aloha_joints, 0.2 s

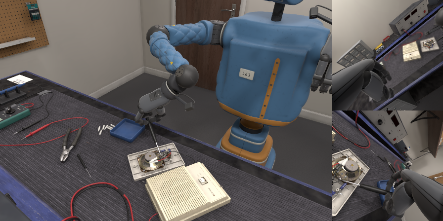R joints 103 27 -102 86 59 -105 95, 605 -246 76, -15 -25 -96, 71 -70 8, 0, tips 18 37 108, 25 59 109, 6 45 63, -14 43 56. L joints 114 51 -66 125 84 -104 71, 438 201 280, 0 0 -100, -100 0 0, 22, tips 17 -27 124, 25 -66 125, 6 -66 125, -14 -67 121. Torso joints 328. Camera 1105 159 548, -69 -46 -55, -55 83 0
[1.982, 0.882, -1.149, 2.184, 1.470, -1.815, 1.248, 0.23, 0.017, -0.027, 0.124, 0.025, -0.066, 0.125, 0.006, -0.066, 0.125, -0.014, -0.067, 0.121, 1.802, 0.467, -1.775, 1.496, 1.025, -1.829, 1.658, 0.00, 0.018, 0.037, 0.108, 0.025, 0.059, 0.109, 0.006, 0.045, 0.063, -0.014, 0.043, 0.056, 0.328]

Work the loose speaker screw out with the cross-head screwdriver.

[1.982, 0.882, -1.149, 2.184, 1.470, -1.815, 1.248, 0.23, 0.017, -0.027, 0.124, 0.025, -0.066, 0.125, 0.006, -0.066, 0.125, -0.015, -0.067, 0.121, 1.793, 0.483, -1.764, 1.511, 1.024, -1.810, 1.674, 0.00, 0.019, 0.043, 0.105, 0.024, 0.053, 0.105, 0.006, 0.045, 0.063, -0.014, 0.043, 0.056, 0.328]
